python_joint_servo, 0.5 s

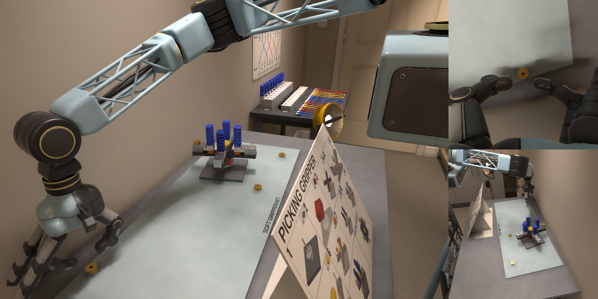R joints 21 97 68 97 -100 69 7, 655 276 54, 0 1 -100, 31 95 0, 36, tips 0 -31 158, 30 124 157, 0 29 160, -30 125 157. Torso joints 699. Camera 173 515 505, 44 -79 -43, -88 -47 -4
arm.servo_j([0.364, 1.687, 1.180, 1.695, -1.740, 1.196, 0.125])
arm.gripper.move(0.036)
arm.move_thumb(0.000, -0.031, 0.158)
arm.move_index(0.030, 0.124, 0.157)
arm.move_middle(0.000, 0.029, 0.160)
arm.move_ring(-0.030, 0.125, 0.157)
torso.move(0.699)

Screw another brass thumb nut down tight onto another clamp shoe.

arm.servo_j([0.359, 1.704, 1.161, 1.677, -1.756, 1.172, 0.119])
arm.move_thumb(0.000, -0.030, 0.158)
arm.move_index(0.030, 0.124, 0.158)
arm.move_middle(0.000, 0.028, 0.160)
